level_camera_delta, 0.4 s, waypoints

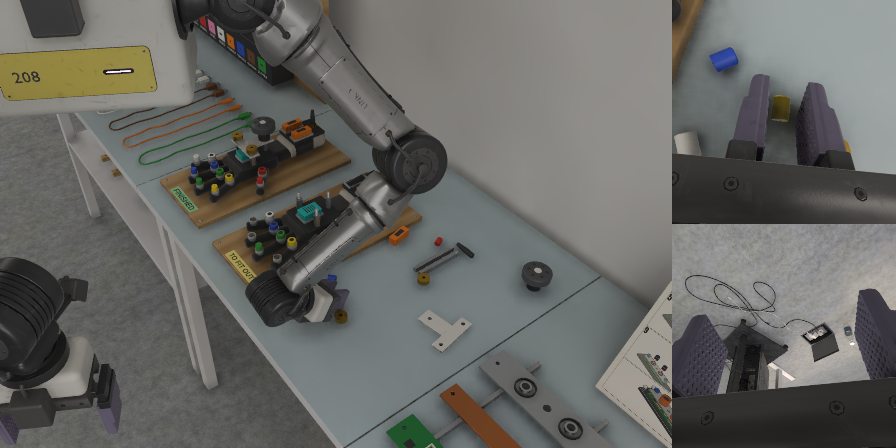R -295 622 386, 0 100 0, 99 0 12, 94. L -7 934 843, 60 57 57, 69 0 -72, 23. Base. Camera 958, 0 67 74, 100 1 0

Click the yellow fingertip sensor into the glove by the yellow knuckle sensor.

R500500500 L500500500500500501477 B500500500
